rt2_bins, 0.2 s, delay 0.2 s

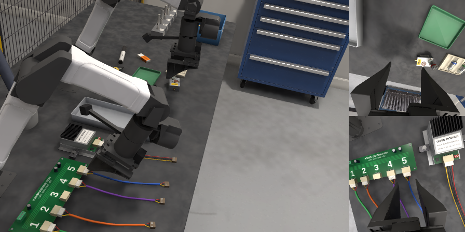R 288 -163 64, -40 -2 -92, 9 99 -6, 42. L 397 293 109, 1 0 -100, -3 100 0, 75. Camera 519 -833 747, -6 80 -59, 98 16 13

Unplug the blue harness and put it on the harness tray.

0 128 128 128 128 128 128 127 128 128 128 128 128 128 0
